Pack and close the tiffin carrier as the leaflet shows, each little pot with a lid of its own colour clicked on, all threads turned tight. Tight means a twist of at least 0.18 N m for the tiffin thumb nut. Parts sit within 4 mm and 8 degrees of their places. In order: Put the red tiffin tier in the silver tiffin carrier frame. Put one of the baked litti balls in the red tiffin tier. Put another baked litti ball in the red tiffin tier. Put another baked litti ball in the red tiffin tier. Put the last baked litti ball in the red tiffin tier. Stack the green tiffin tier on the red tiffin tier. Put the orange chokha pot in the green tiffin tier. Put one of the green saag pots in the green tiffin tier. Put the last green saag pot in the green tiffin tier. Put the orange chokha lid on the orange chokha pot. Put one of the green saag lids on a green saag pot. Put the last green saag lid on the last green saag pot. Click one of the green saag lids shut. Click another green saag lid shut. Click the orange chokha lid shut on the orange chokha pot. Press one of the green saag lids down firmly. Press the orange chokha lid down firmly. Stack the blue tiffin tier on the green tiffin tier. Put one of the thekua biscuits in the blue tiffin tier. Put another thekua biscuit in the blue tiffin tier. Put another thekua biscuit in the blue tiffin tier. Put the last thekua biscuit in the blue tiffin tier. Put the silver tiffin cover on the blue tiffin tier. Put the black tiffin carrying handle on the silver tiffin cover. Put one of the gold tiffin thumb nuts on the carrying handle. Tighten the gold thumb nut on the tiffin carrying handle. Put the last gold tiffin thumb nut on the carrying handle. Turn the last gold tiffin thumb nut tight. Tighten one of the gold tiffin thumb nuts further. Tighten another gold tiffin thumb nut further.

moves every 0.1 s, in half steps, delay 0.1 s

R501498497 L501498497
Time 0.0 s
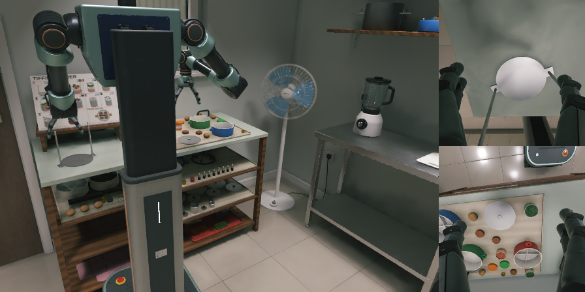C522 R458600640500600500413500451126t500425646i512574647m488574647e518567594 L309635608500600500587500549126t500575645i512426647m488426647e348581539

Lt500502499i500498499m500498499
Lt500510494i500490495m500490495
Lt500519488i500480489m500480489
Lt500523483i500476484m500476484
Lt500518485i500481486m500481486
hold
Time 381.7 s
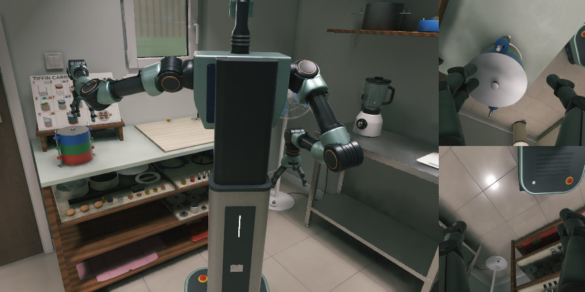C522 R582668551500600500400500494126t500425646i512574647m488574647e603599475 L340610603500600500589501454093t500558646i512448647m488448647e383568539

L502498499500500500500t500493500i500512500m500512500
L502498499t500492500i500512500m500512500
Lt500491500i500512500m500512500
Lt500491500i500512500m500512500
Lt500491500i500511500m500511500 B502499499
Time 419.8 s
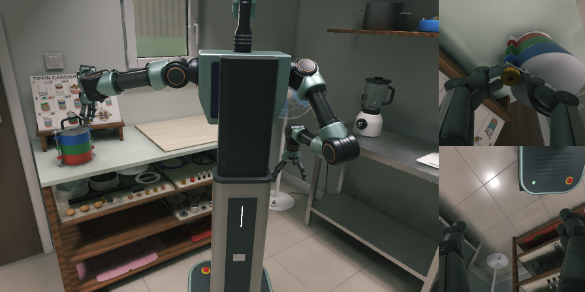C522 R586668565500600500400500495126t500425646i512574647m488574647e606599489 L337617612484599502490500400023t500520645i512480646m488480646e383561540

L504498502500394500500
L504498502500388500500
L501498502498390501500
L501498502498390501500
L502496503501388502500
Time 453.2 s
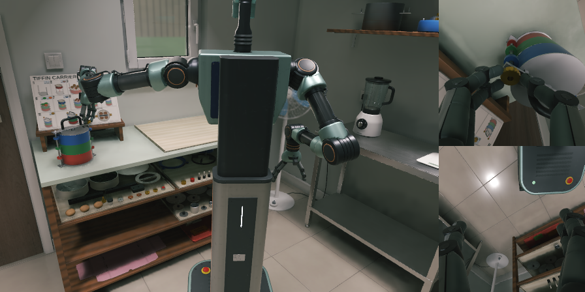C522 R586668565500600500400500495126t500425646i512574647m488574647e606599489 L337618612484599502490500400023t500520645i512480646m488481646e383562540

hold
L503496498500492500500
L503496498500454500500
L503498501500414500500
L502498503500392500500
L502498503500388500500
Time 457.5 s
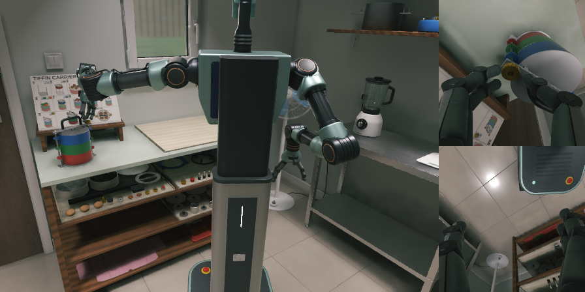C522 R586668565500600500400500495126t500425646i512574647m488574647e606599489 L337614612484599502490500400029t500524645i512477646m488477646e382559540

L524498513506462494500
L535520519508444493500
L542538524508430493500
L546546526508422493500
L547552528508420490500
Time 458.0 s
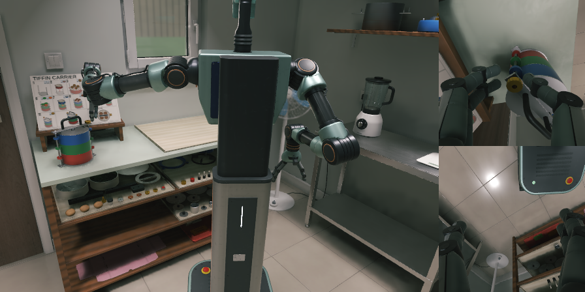C522 R586668565500600500400500495126t500425646i512574647m488574647e606599489 L345618617489599501539505408030t500524645i512477646m488477646e385569545

L549556527506420491500
L549558527505420492500
L547560528505420492500
L543558525503422493500
L542556524501428495500
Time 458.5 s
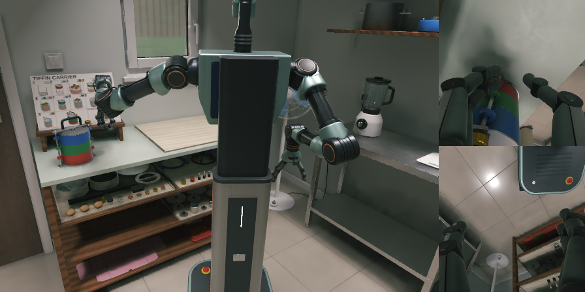C522 R586668565500600500400500495126t500425646i512574647m488574647e606599489 L358634625496600500591503460030t500524645i512477646m488477646e393583553

L534542517502444496500
L523528512501462497500
L512512504501480497500
hold
hold
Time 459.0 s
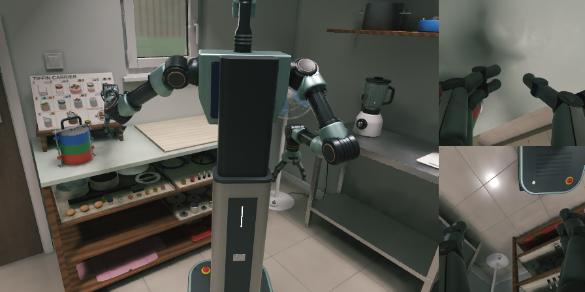C522 R586668565500600500400500495126t500425646i512574647m488574647e606599489 L364643629500600500600500497030t500524645i512477646m488477646e397588556

hold
B501497494
B503491484
B505485472
B507479461
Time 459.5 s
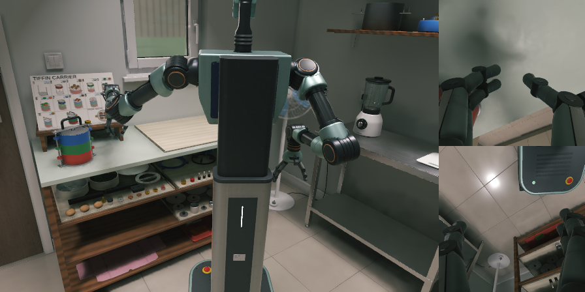C522 R588668564500600500400500497126t500425646i512574647m488574647e607599487 L367643632501600500600499495030t500524645i512477646m488477646e399588559

L507496500 B509474450
B511469442
B512465435
B512462429
B512461425
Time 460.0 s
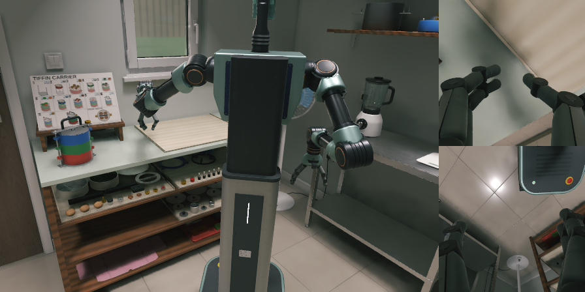C522 R610668555500600500401500516126t500425646i512574647m488574647e614599477 L408643665500600500597500475030t500524645i512477646m488477646e424588587

B512460423
B512459422
B512459423
L502496496501500502500 B512462428
B511464432
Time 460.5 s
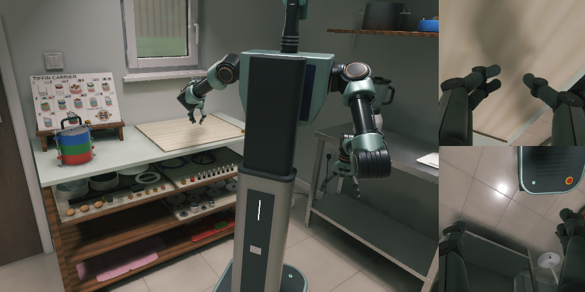C522 R639668535500600500410500544126t500425646i512574647m488574647e620599458 L476643698500600500586500449030t500524645i512477646m488477646e469588619

B510467439
B509472448
B508477455
B506483467
B504489479
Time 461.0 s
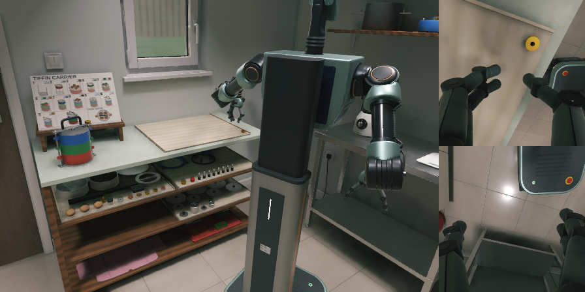C522 R656669514500600500422500563126t500425646i512574647m488574647e620599443 L533643709499600500572501431030t500524645i512477646m488477646e509588633

B502495491
hold
hold
hold
hold
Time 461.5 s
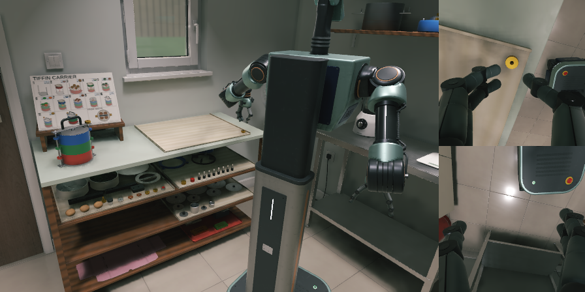C522 R658668510500600500425500566126t500425646i512574647m488574647e620599441 L543643709500600500570501428030t500524645i512477646m488477646e516588634

hold
hold
hold
hold
L501518497t500505500i500495500m500495500
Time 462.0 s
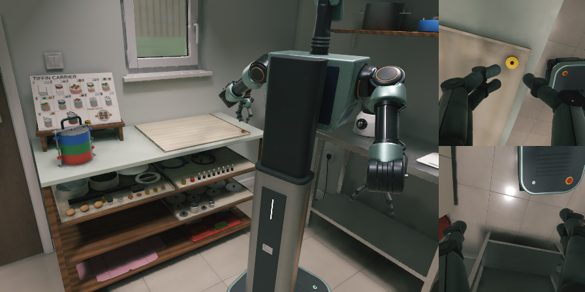C522 R658668510500600500425500566126t500425646i512574647m488574647e620599441 L543643709500600500570500428030t500524645i512477646m488477646e516588634

L501538497500502500500
L501556497
L501566497
L501556497
L501540497
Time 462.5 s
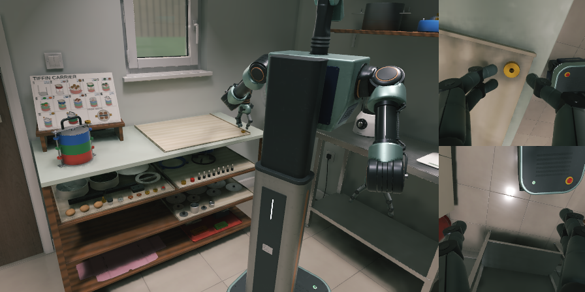C522 R658668510500600500425500566126t500425646i512574647m488574647e620599441 L543656709500600500569500428040t500529645i512472646m488472646e521593633

L501518497
hold
hold
Lt500497500i500503500m500504500
Lt500489500i500511500m500512500
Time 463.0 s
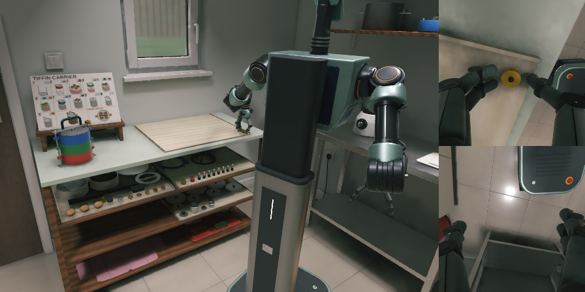C522 R658668510500600500424500566126t500425646i512574647m488574647e620599441 L543660709500600500569500428040t500529645i512472646m488472646e522594633

Li500511500
Lt500489500i500511500m500511500
Lt500498499i500502499m500502499
Lt500489495i500507497m500509496
Lt500480490i500514494m500516493
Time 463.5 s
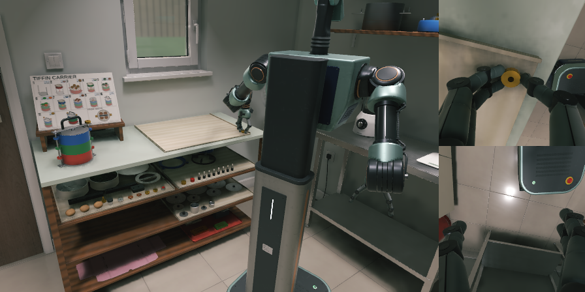C522 R658668510500600500424500566126t500425646i512574647m488574647e620599441 L543660709500600500569500428020t500519645i512482646m488482647e522594633

Lt500476488i500518493m500519492
L501494497t500478489
L501476497t500480491i500516494m500518493
L498450497500496500500t500486495i500512496m500514495
L490422492500486500500
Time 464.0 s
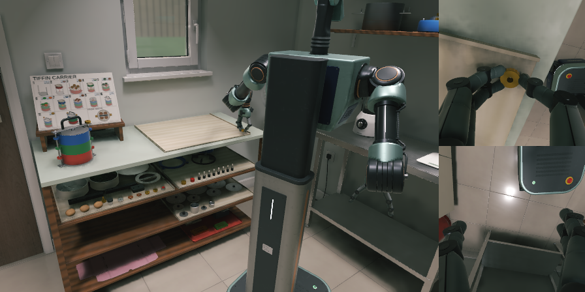C522 R658668510500600500425500566126t500425646i512574647m488574647e620599441 L543657709500600500569500428017t500517644i512483645m488483646e521593633

L486402485500476500500
L483386480500468500500t500483493
L482382478499464498500t500480491i500514495m500516494
L482384478499462498500t500478490i500516494m500517493
L483390480500464500500t500477489i500517493m500519492
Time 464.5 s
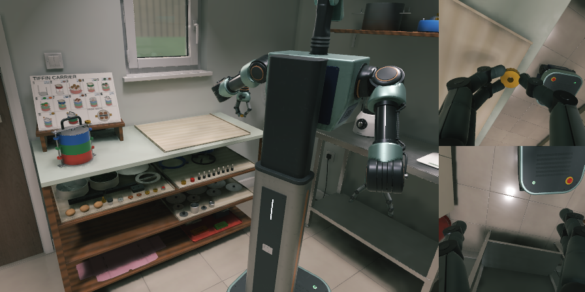C522 R658668510500600500424500566126t500425646i512574647m488574647e620599441 L539629705500600501586501449017t500517644i512483646m488484646e507581633

L487416482498472501500
L490440487497482499500t500478489
L496468493499490498500t500480491i500516494m500517493
L498488497t500485494i500512496m500513496
Lm500513495
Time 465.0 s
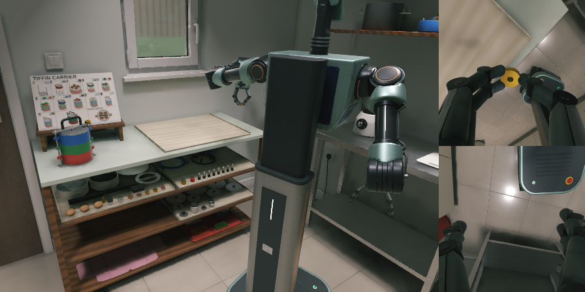C522 R658668510500600500425500566126t500425646i512574647m488574647e620599441 L536613702500600500594500466017t500517644i512483646m488484646e497565634

hold
hold
B497503504
B491509512
B484515521
